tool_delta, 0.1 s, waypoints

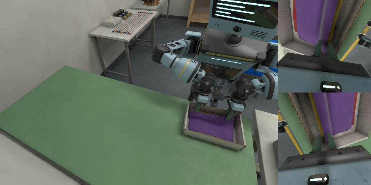R 327 693 481, -9 97 -22, -32 -24 -91, 20. L 490 693 420, -7 97 -23, 32 24 92, 20. Base. Camera 751, -4 73 68, 100 5 0

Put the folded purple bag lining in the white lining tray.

R500505433513500500500 L500495433477501500500 B500500500
